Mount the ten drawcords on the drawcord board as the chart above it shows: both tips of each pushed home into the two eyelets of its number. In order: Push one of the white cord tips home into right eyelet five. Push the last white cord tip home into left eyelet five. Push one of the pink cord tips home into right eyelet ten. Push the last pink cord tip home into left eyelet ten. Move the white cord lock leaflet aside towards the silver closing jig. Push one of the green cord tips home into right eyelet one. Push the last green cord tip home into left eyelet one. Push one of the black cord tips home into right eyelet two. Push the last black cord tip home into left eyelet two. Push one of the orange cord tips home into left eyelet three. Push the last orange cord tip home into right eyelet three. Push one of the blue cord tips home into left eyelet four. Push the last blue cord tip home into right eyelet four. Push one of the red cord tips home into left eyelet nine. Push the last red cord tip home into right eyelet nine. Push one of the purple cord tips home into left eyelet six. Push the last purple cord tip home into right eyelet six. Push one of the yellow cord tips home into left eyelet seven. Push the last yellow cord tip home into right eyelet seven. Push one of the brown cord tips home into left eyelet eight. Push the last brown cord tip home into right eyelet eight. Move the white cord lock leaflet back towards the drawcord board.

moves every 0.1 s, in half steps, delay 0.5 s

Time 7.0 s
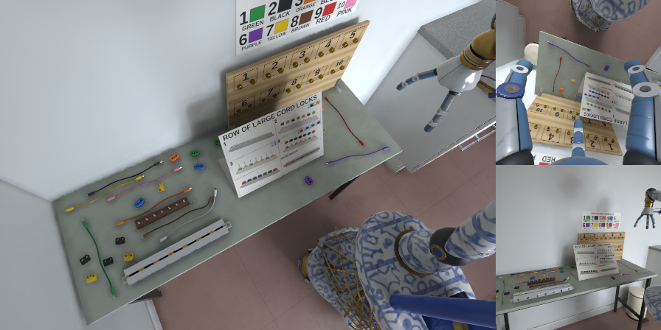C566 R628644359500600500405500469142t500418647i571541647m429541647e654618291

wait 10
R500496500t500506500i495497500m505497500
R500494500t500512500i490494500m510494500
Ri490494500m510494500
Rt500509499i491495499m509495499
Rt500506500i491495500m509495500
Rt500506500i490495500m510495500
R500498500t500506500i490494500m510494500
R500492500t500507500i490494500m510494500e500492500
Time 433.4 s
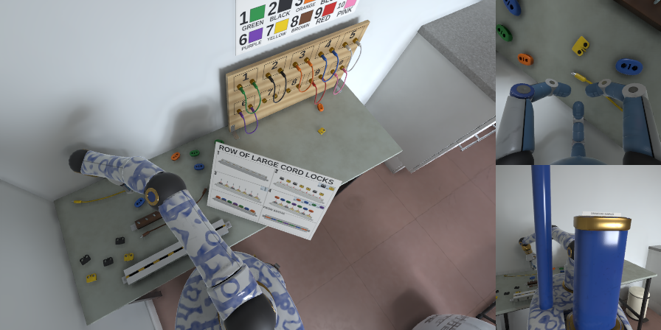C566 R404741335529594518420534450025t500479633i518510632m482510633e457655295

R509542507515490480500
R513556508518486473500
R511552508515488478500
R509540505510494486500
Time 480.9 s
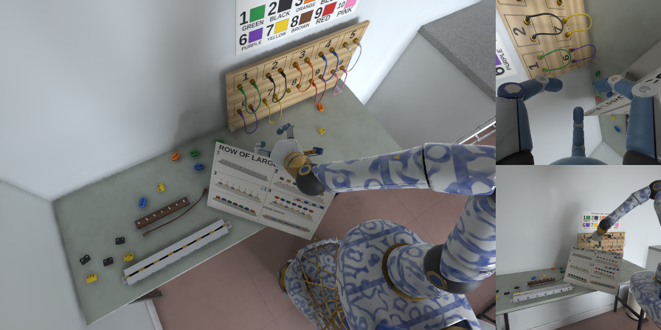C566 R524680340476564573461562432053t500466636i529517635m470518636e602589279

B478523500
B481520499
B484516499
B487513500
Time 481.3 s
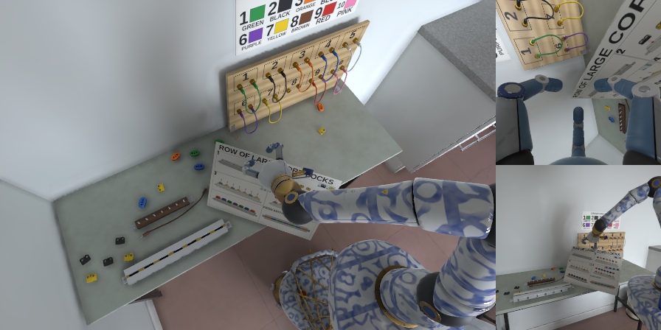C566 R516680324476564573461562432053t500466636i529517635m470518636e594589264

B490510500
B493507500
B496504500
B500505500
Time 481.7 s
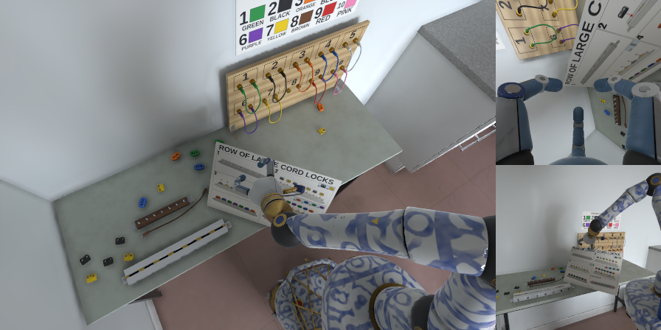C566 R511680314476564573461562432053t500466636i529517635m470518636e588589254

B505511500
B509522500
B513533500
B517542500
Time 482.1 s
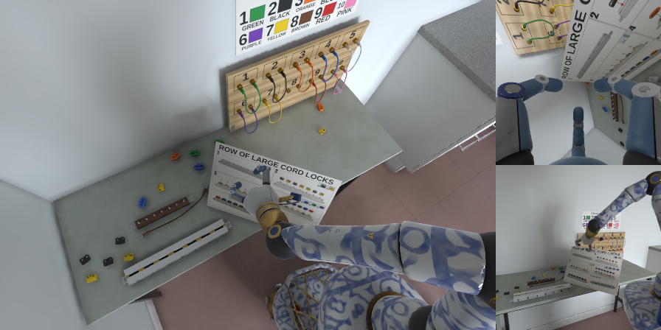C566 R508680310476564573461562432053t500466636i529517635m470518636e586589250

B521550500
B523556501
B524560501
B525562501
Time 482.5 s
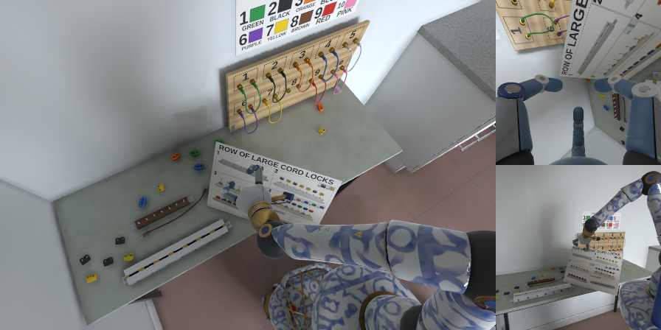C566 R499680311476564573461562432053t500466636i529517635m470518636e577589250

B525562500
B524559500
B522555500
B519549501
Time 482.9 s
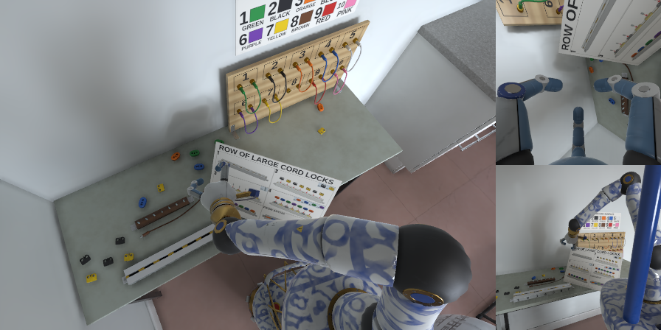C566 R474680313476564573461562432053t500466636i529517635m470518636e552589252

B516541501
B513532500
B509521500
B504511500
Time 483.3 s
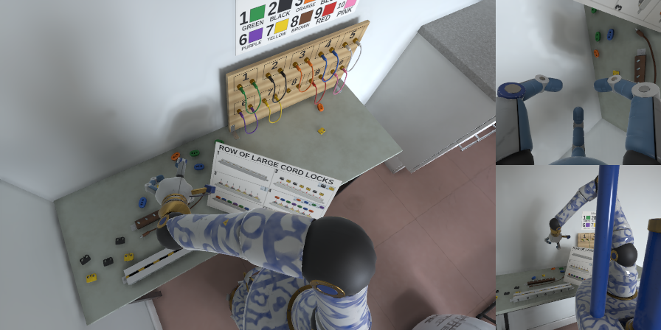C566 R447680315476564573461562432053t500466636i529517635m470518636e526589254

hold
hold
hold
hold
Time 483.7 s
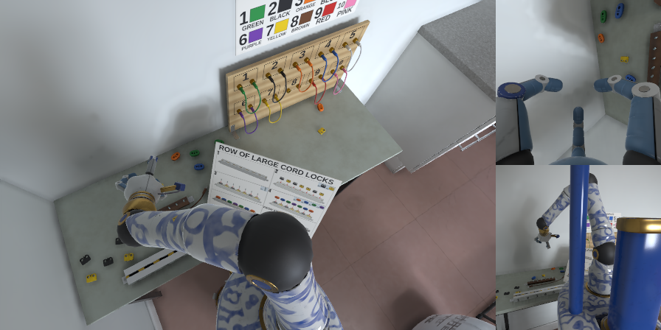C566 R432680316476564573461562432053t500466636i529517635m470518636e511589255

hold
R496510501494504503500
R490526499485512508500
R480552499472524516500
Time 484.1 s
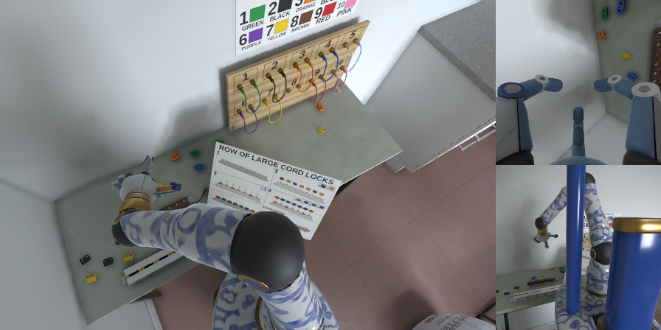C566 R432680316476564573461562432053t500466636i529517635m470518636e510589255

R470574500461534522500
R462594502451544525500
R458606500445554526500
R455610498443560523500
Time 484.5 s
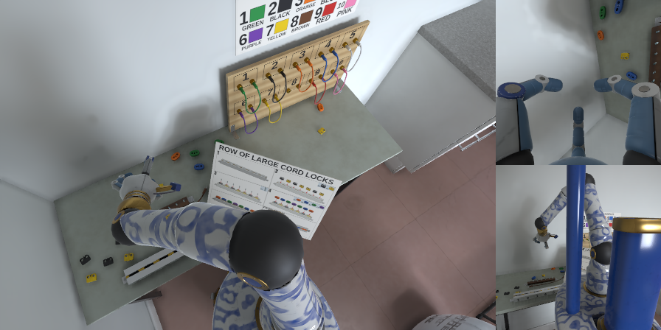C566 R431683316477567570457558431053t500466636i529517635m470518636e508591257

R453610499444564516500
R454610501447566512500e448616572
R456610500451566507500e448626560
R462602500456562502500e450626542
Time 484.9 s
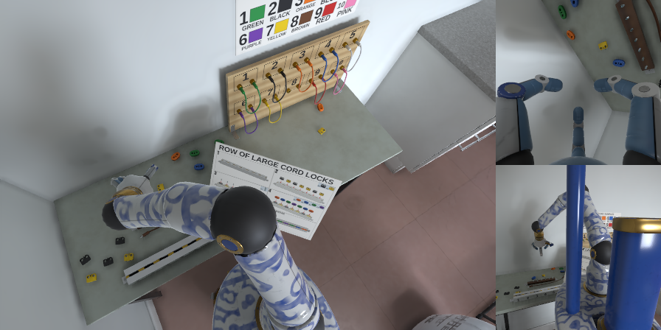C566 R423702315484584551427525436053t500466636i529517635m470518636e500602271

R465588499464554499500
R476562500475538498500
R486538500486524498500
R494516501494512499500
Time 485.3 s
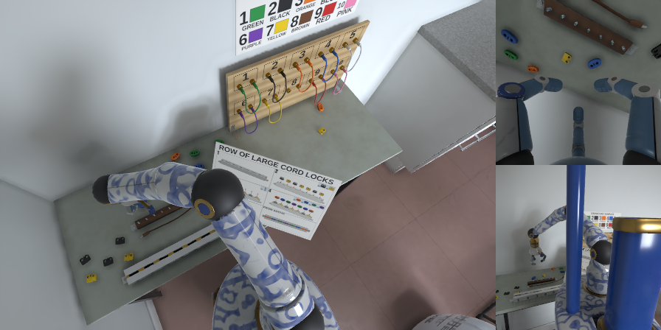C566 R414726314495598520403500474053t500466636i529517635m470518636e488626285

hold
hold
hold
hold
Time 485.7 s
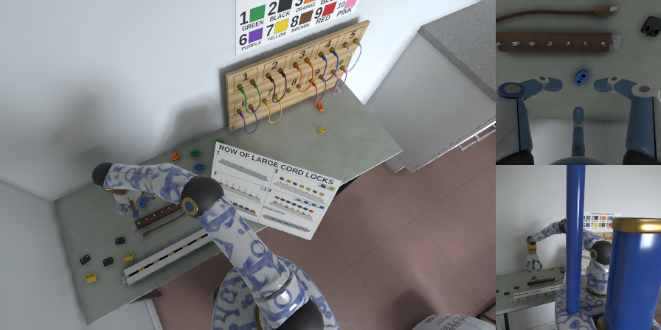C566 R409740313500600501400500505053t500466636i529517635m470518636e480645288

hold
R496498501
hold
hold
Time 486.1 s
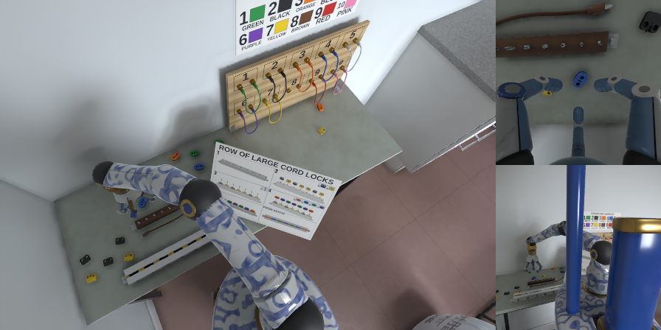C566 R408740313500600500400500506053t500466636i529517635m470518636e479647288

hold
R500510500
R498522502
R495540505
R493550507
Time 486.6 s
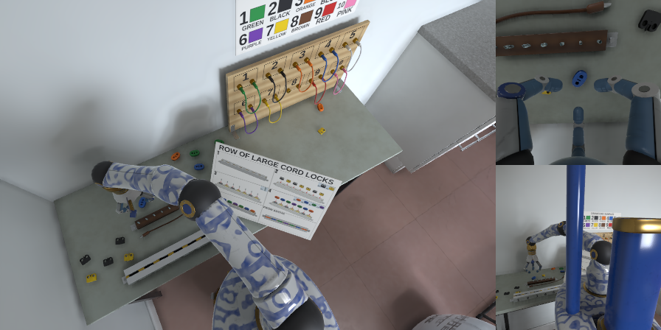C566 R408740313500600500400500506053t500466636i529517635m470518636e479647288

R495546505
R496532503
R498516502
hold
hold
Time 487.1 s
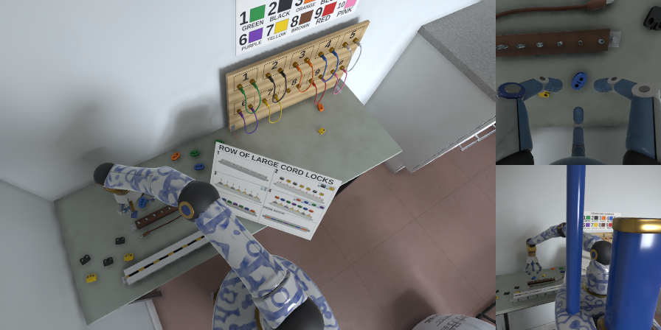C566 R407746314501600500400501506053t500466636i529517635m470518636e477653287

hold
R500500500
R500504500
R500508500
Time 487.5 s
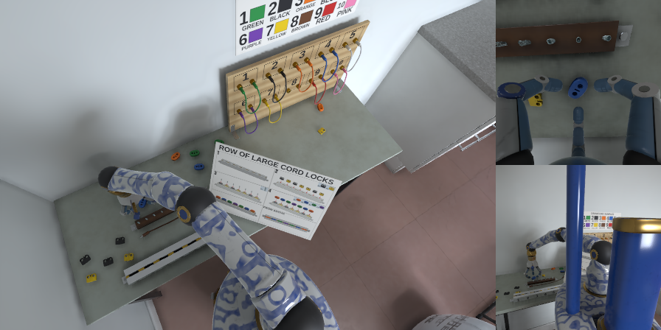C566 R406752314501600500400501506053t500466636i529517635m470518636e476657287

R500510500
R500510500
R500508500
R500508500
R500508500
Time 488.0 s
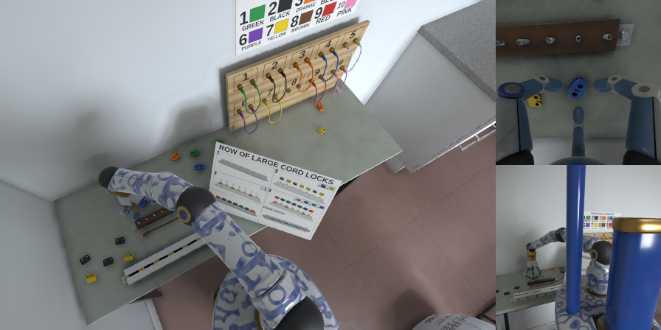C566 R406753314500600500400500506053t500466636i529517635m470518636e475657287

R500508500
R500508500
R500510500
R500510500
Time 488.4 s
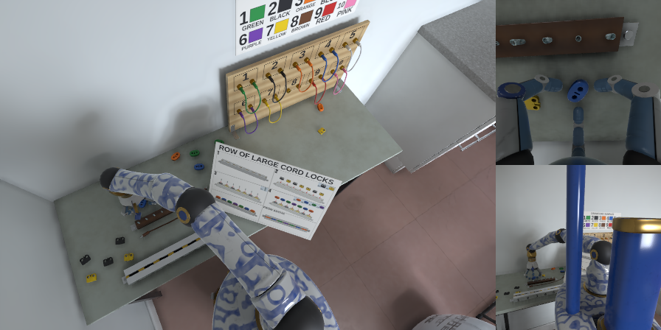C566 R406755314500600500400500506053t500466636i529517635m470518636e475659287

R500500500
Ri501501501
hold
hold
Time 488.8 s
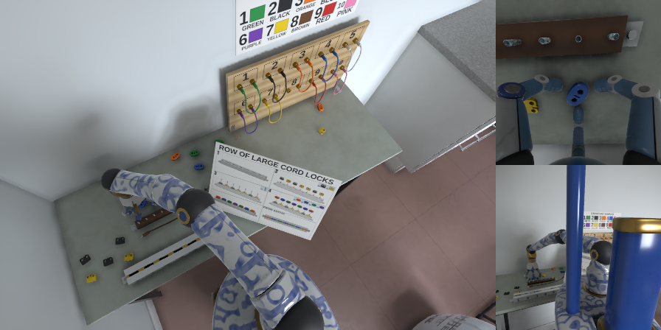C566 R406757315500600500400500506053t500466636i529517635m470518636e475660286

hold
hold
R500498498t500501499i499499498m502499498
R500496498t500505497i496498497m505497497
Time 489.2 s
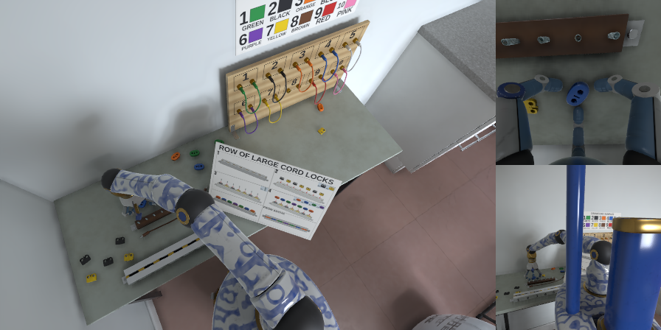C566 R406757315500600500400500506053t500466636i530517635m470518636e475660286

hold
Ri496498499
Ri496497499m504498499
Ri496497500m505497500
Rt500501500i496497500
Ri496498500m504497500
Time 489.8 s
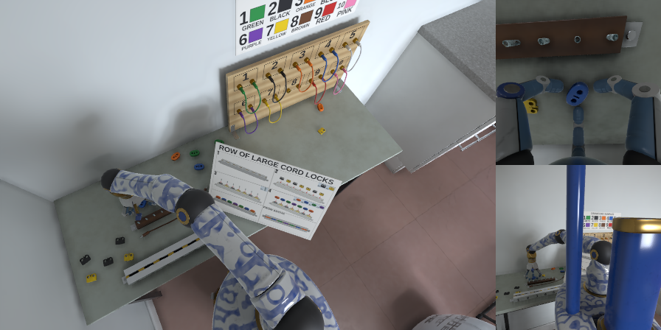C566 R406757314500600500400500506046t500470633i527516633m473516633e475660286

Rt500506500i496498500m504497500
Ri495498500m505497500
Rt500505500i496498500
R502500500t500499500i496497500m502499500
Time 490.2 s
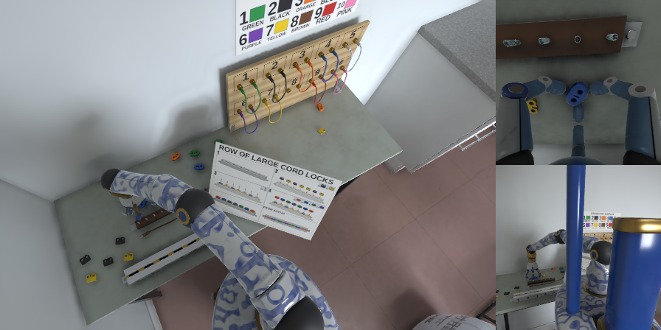C566 R406757314500600500400500506038t500471633i523513633m478513633e475660286

Rt500501499i498498498m503498498
Rt500503497i496497496m505497496
Rt500503498i497498497m504498497
Ri498499498m502498498
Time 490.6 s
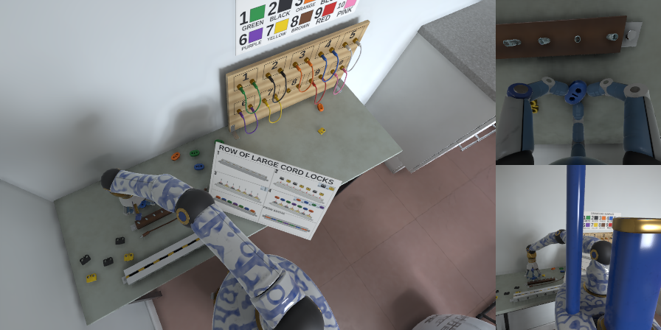C566 R406756314500600500400500506029t500476633i519511633m482511633e475660286

R500498500500502500500t500502500i498498499
R498498500500506502500m502497499
R496496499500522502500t500503500i497497499m503497499
R493496497500548500500
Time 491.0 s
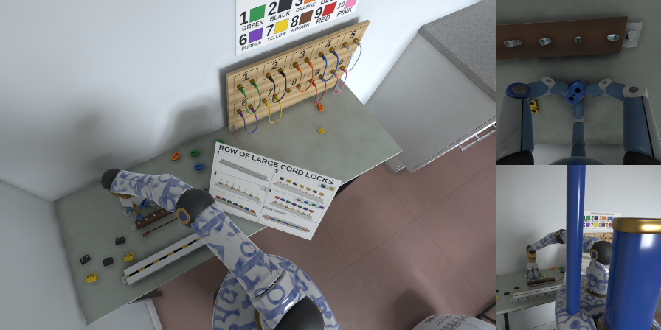C566 R406756314500600500400500506028t500475632i518511632m483510632e475660286

R490498497500566500500t500504499i496497499m503497499
R488500498500572502500m503497498
R490502499500560502500m503497498
R494504499500534502500i497497498
